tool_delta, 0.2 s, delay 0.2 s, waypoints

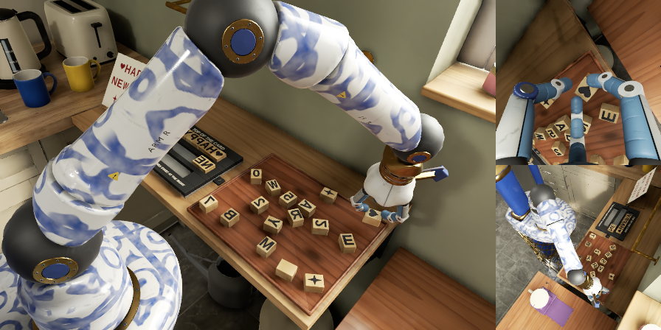R 295 532 500, 13 94 32, -37 35 -86, 26, tips 0 -18 144, 21 9 146, -20 9 146. Base. Camera 605, 3 65 76, 100 -4 0

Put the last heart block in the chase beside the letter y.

R463491494496502469485t500501500i493499498m507499498 B501500500
